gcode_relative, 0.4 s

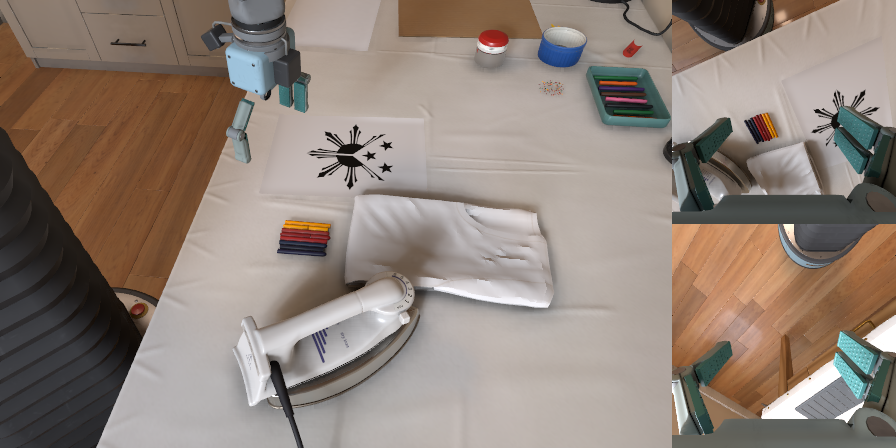R 454 -212 151, 0 0 -100, 0 100 0, 120. L 260 466 140, -5 -2 -100, -42 91 0, 120. Camera 765 211 585, -53 38 -76, 61 79 -2

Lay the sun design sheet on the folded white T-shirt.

T2 G91 G1 X-49.6 Y42.9 Z-52.1 A0.1 B-1.3 C14.6 S120.0
